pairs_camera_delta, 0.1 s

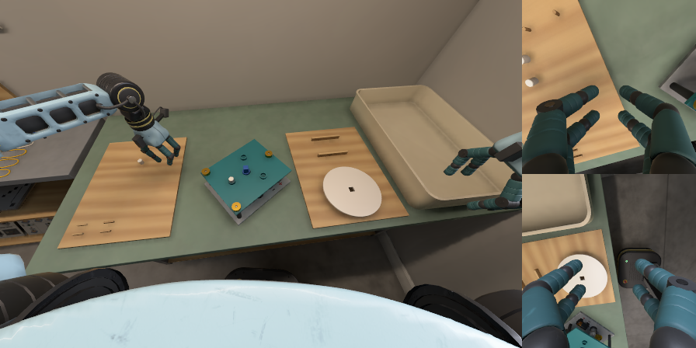R 432 26 356, 1 55 84, -3 84 -55, 63, tips 19 -40 131, 19 40 131, -19 40 131, -19 -40 131. L -308 -58 569, 0 55 83, 96 24 -16, 24, tips 19 20 131, 19 -20 131, -19 -20 131, -19 20 131. Base. Camera 1350, 0 -55 -84

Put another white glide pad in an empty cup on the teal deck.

R: grip=+1 thumb thumb_x=+0 thumb_y=-1 thumb_z=+0 index index_x=+0 index_y=+0 index_z=+0 middle middle_x=+0 middle_y=+1 middle_z=+1 ring ring_x=+0 ring_y=+0 ring_z=+0 | L: position x=-50 y=-16 z=+26 rotation rx=+0.0 ry=-16.4 rz=-23.9 grip=-1 thumb thumb_x=+0 thumb_y=+0 thumb_z=+0 index index_x=+0 index_y=+1 index_z=+0 middle middle_x=+0 middle_y=+1 middle_z=+0 ring ring_x=+0 ring_y=-1 ring_z=+0
